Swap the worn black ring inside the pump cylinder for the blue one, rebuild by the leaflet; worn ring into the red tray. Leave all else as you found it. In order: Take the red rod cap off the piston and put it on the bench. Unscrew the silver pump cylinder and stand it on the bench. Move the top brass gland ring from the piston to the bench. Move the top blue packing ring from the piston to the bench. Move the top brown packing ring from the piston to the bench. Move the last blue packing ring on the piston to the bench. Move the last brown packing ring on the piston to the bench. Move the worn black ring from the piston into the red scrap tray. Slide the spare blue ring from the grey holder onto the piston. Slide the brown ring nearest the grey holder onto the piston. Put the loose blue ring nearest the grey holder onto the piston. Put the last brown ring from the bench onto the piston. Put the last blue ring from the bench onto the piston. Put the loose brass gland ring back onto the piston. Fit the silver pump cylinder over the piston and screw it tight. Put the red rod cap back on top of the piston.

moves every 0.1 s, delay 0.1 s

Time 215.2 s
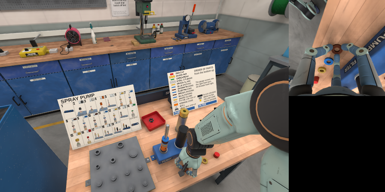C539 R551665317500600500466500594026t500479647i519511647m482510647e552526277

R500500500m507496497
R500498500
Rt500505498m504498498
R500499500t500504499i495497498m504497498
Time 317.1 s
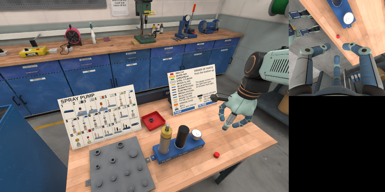C539 R591607333499600500569501572038t500472646i523513646m477513646e559515256

R523544499499497499500
R512550500
R504553500500498499500
R500552500501498499500
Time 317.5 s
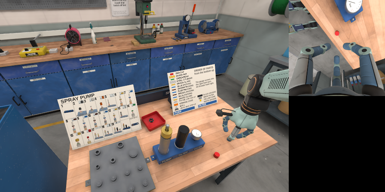C539 R595626333499600499567501574038t500473647i524514647m477513647e564520265

R499552500501498499500
R499551501
R500547501500499500500
R500534500
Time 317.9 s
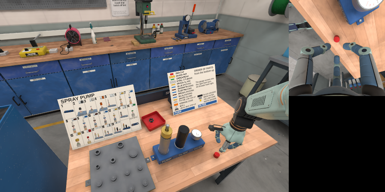C539 R595650333500600499565501576038t500473647i524514647m477513647e568526275

R500522500501499500500
R499510499
R500503500
R500500500
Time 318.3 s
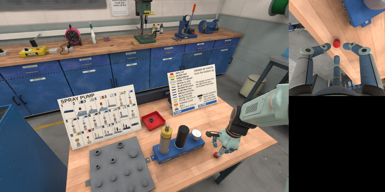C539 R595654333500600500565500576038t500473647i524514647m477513647e569529279

R500500500
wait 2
R500505500
R500511500
R499516500
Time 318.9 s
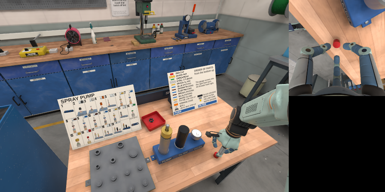C539 R595656333500600500565500576038t500473647i524514647m477513647e570530280

R499519500
R500516500
R500511500
R500505500
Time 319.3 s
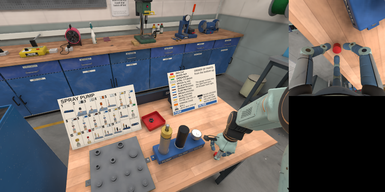C539 R595663333500600500565500576038t500473647i524514647m477513647e571533283

hold
hold
Rt500505500i495497500m505497500
hold
Rt500505500i495497500m505497500
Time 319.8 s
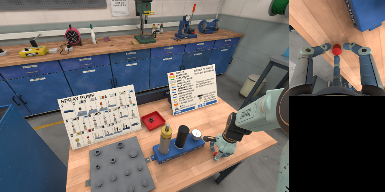C539 R595663333500600500565500576033t500475647i522512647m479512647e571533284

Rt500505500i495497500m505497500
Rt500505500i495497500m505497500
Rt500505500i495497500m505497500
Rt500505498i492496496m508496496
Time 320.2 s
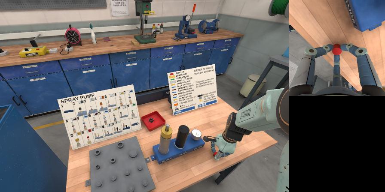C539 R595663333500600500565500576022t500481647i517510648m483509648e571533283

Rt500517491i477487485m523487485
Rt500528482i466480471m534480471
Rt500530480i463479468m537479468
R500499500
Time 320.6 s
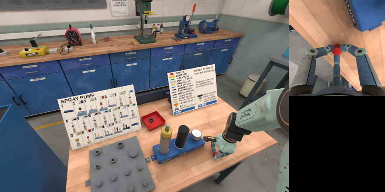C539 R595663333500600500565500576018t500483646i515508646m485508646e571533284

R500498500
R500495500t500528482
R500492500
R500493500
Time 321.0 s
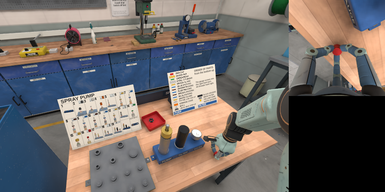C539 R595662333500600500565500576018t500484645i515509646m485508646e571532282

R500496500
hold
hold
hold
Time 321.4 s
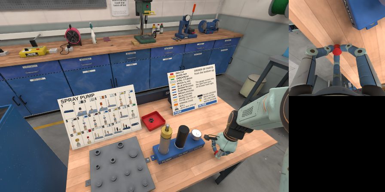C539 R595660333500600500565500576018t500484645i515509646m485508646e570532282

R499494500500498500500
R498485500500496500500
R496472500500492500500
R494461500500488500500
